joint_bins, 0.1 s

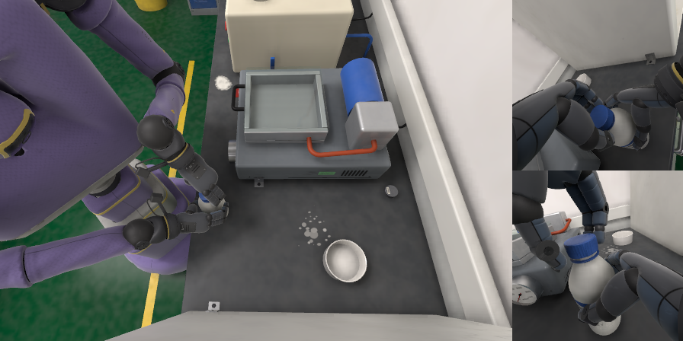R joints 49 -6 -99 53 -144 3 -96, 392 214 85, -31 72 -62, 91 41 1, 61, tips 17 2 106, 26 79 107, 7 79 107. L joints 2 22 -23 127 -3 -89 39, 389 219 168, 0 2 -100, -98 -17 0, 46, tips 17 -9 106, 26 -71 107, 7 -71 107. Torso joints 481. Camera 645 173 754, -32 28 -90, 70 71 -3

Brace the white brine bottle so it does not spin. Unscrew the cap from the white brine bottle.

128 128 128 128 128 128 128 143 128 128 128 128 128 128 128 128 128 132 145 127 124 163 149 98 143 128 128 128 128 128 128 128 128 128 128
